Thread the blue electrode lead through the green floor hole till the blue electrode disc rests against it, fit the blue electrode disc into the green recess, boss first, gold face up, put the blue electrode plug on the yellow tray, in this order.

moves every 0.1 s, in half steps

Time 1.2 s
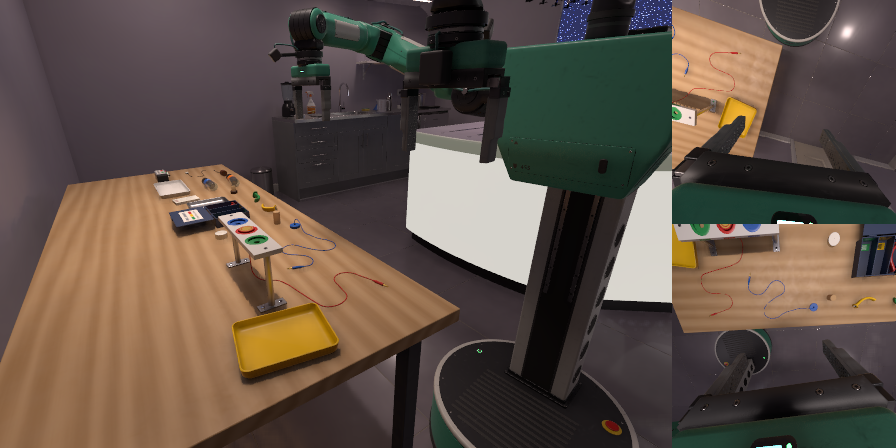C522 R485521489499600500437500577110e539469565 L537525366500600500563500422110e617481320

R504498500 L504498500
R503498501
R502502503500496500500
R498510508498490501500
R495520515498484501500e498520508
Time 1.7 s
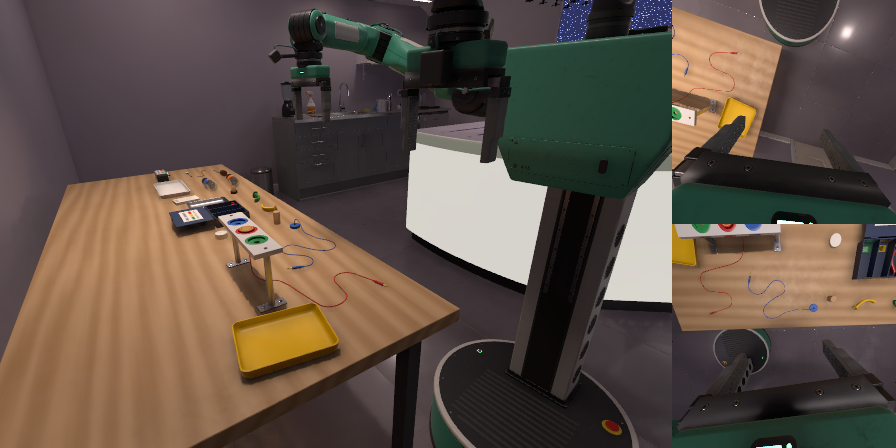C522 R485522489499600499434500575110e539471566 L537525366500600500563500422110e617481320

R493528519498476501500e497526511
R491536520498470501500e494536513
R489548521497464499500
R490558518496456500500
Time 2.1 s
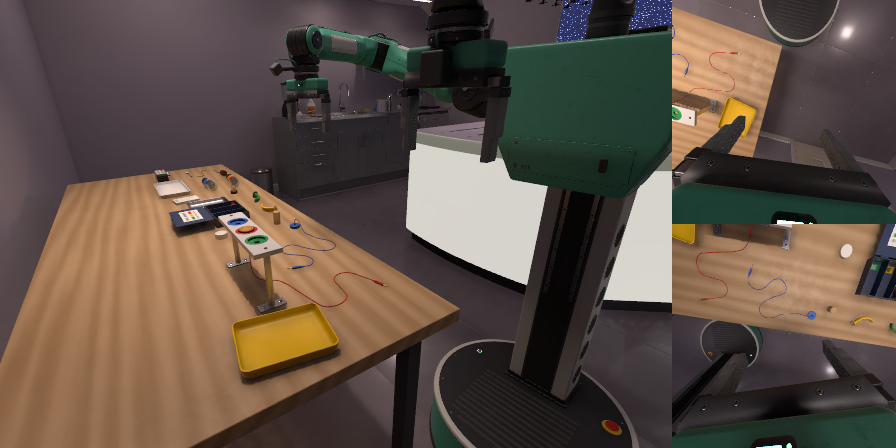C522 R482530494500600497420501560110e539479569 L537524366500600500563500422110e617480320

R491566513497448502500e489564512
R492570505497444502500e484572508
R492576495497438502500e477578500
R495580484498430504500e475584497 L502498499
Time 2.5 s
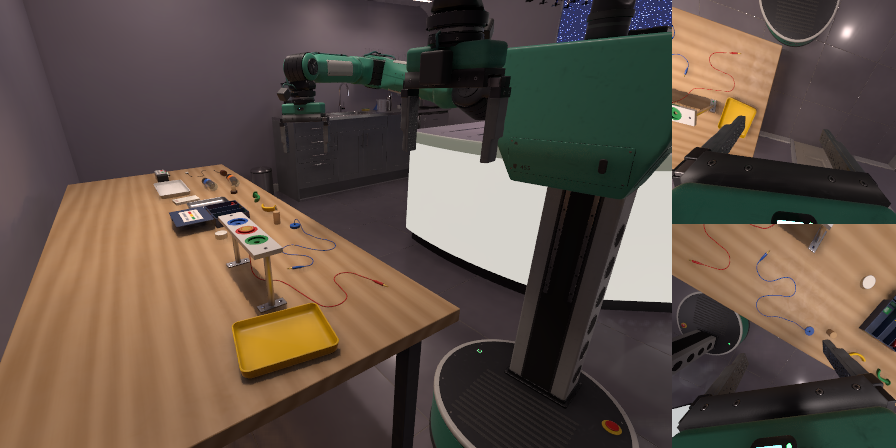C522 R479546495501600494402502521110e536492571 L537525366500600500563500422110e617481320

R496580472498424504500e469582489
R498580459499420506500e463580478
R499578449500418507500e461582472
R502574440500416507500e459576464
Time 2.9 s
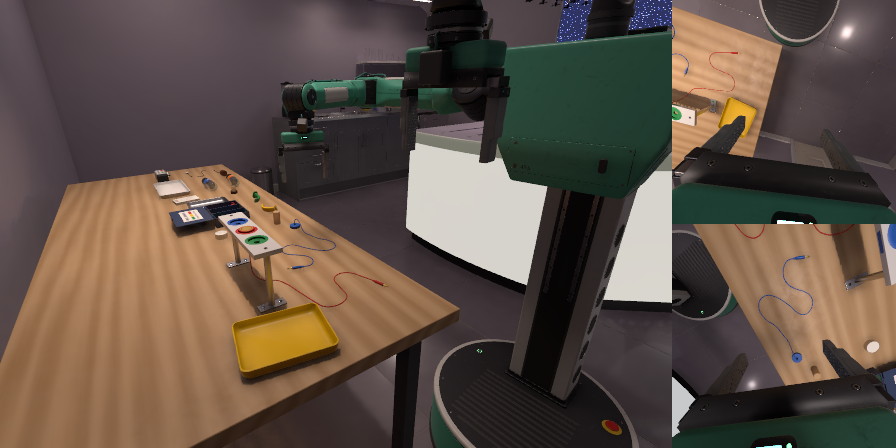C522 R478564487501600494407498464110e530509567 L537525366500600500563500422110e617481320

R502564432501414509500e457560458
R505554426502414511500e458554451
R506546423503416512500e458550448
R508540426503420512500e461534449
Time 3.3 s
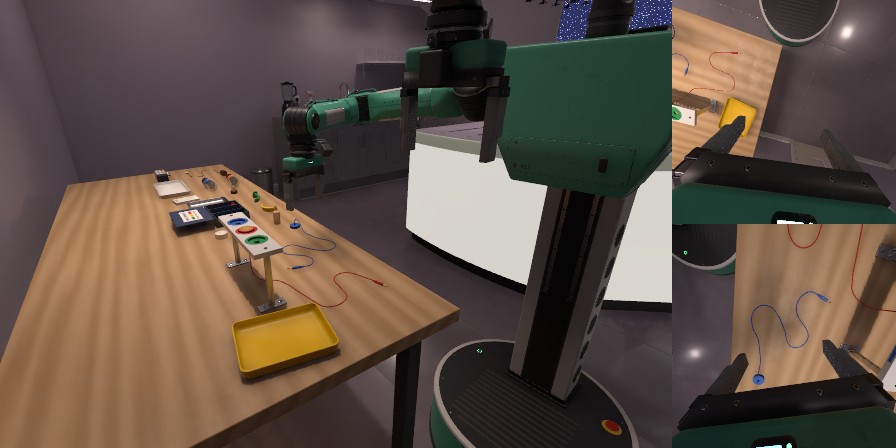C522 R478577471497600495447494416110e521520558 L536524366500600500563500422110e617480320

R508532429505424511500e462528446
R508524434505432511500e465520449
R508518441505440511500e470516453
R507510451506448510500e475510459
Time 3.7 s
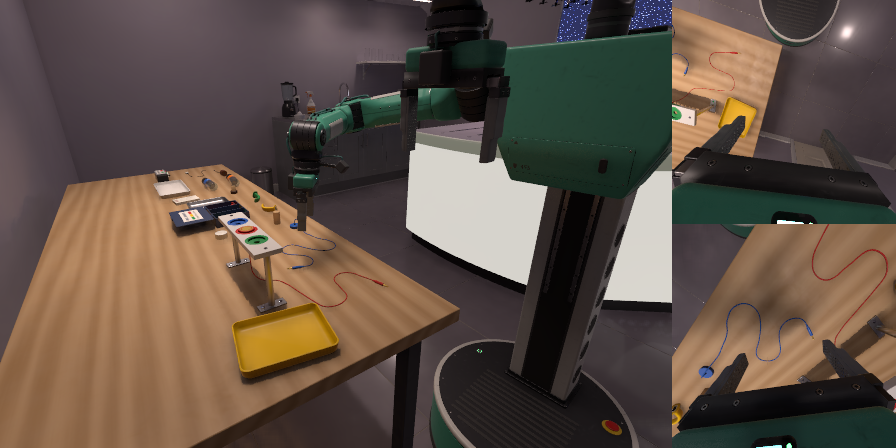C522 R479583457491600496496496400110e514525547 L536525366500600500563500422110e617480320

R505508459505456508500e479506466
R504504469504468507500e484504475
R503502479503480505500e489504483
R504500488502490503500
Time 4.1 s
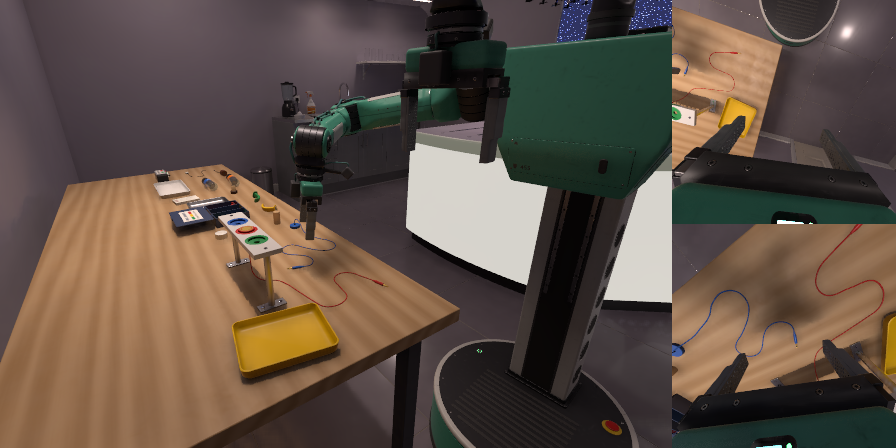C522 R480584450487599497521500402110e511525542 L537525366500600500563500422110e617481320

hold
hold
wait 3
R504496500
R506494501
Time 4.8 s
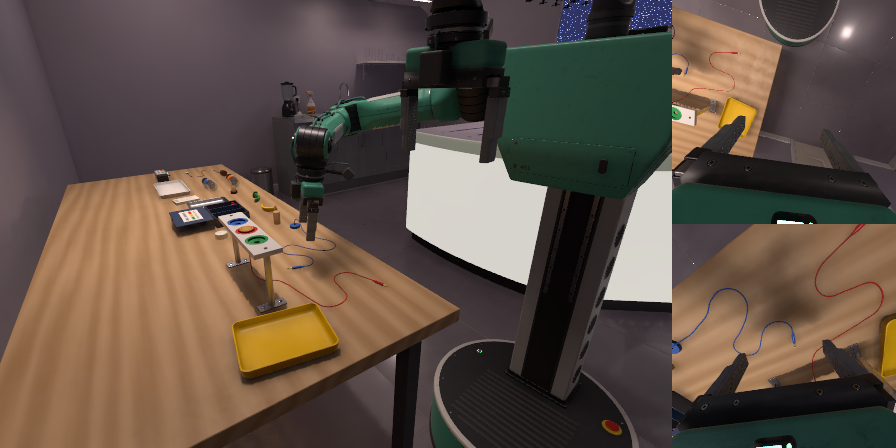C522 R480584450487599497523500403110e511526541 L537525366500600500563500422110e617481320

hold
hold
R502498499
R502500499500498500479
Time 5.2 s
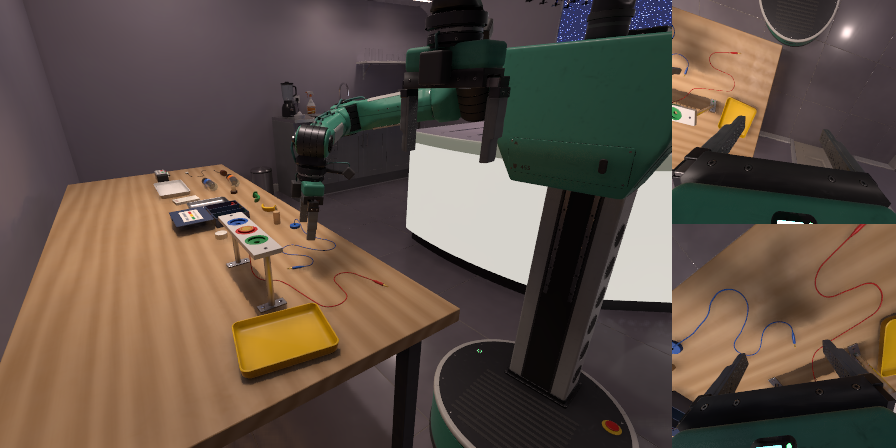C522 R480584450487599497523500403110e511525541 L537525366500600500563500422110e617481320

R500512496
R497530492500500500469
R495540489
R495540489498500501479
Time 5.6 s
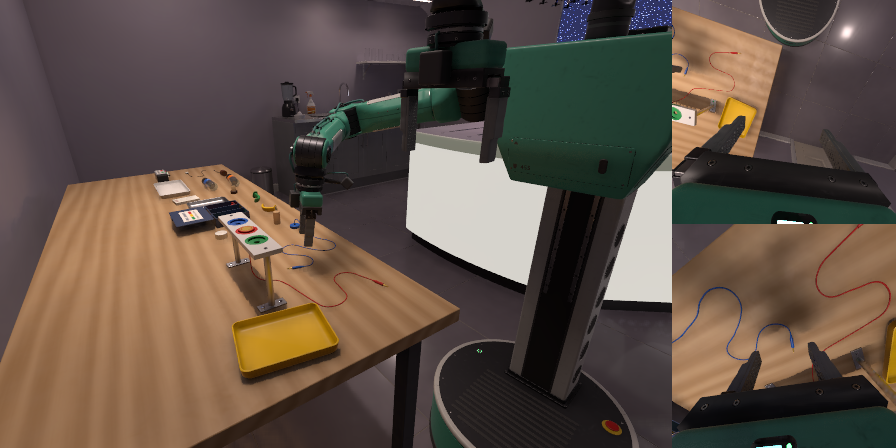C522 R479591448487599497523500403059e510528540 L537525366500600500563500422110e617481320

R495540489
R495540489501500502478
R495540489
R495540489500500500494
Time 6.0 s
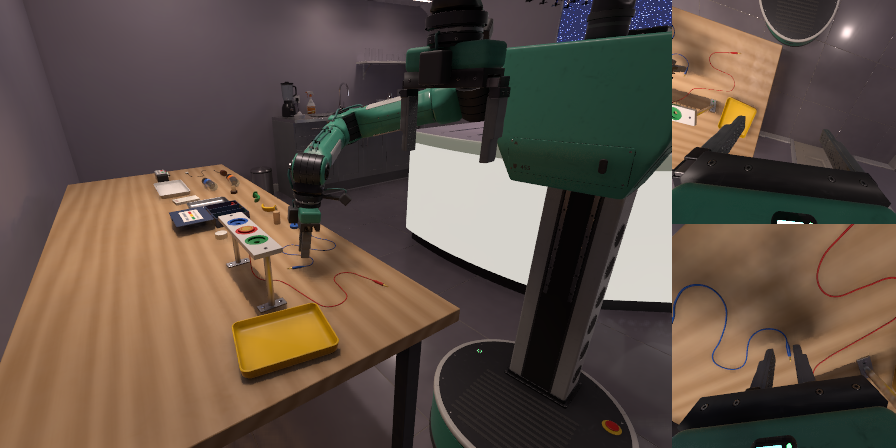C522 R477600446487599497523500403022e509532536 L537525366500600500563500422110e617481320

R495536492
R499528494
R501522497
R501520497
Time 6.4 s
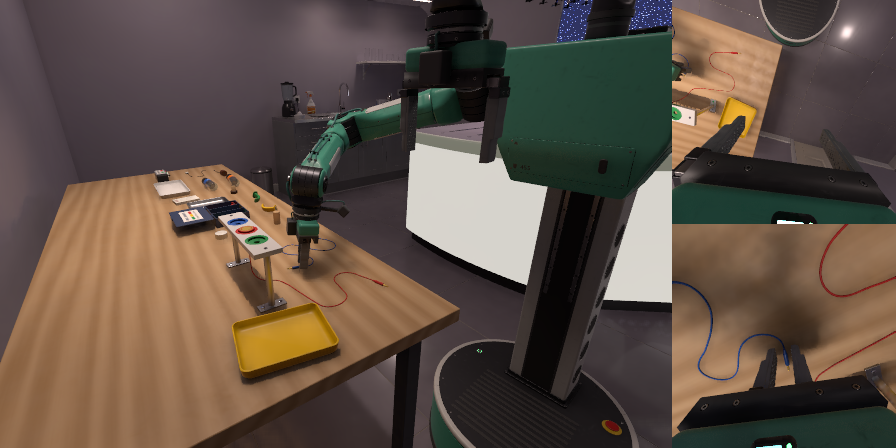C522 R476607444487599497523500403022e509535534 L537525366500600500563500422110e617481320

R502512499
R502504499
hold
hold
R502500499500500500495
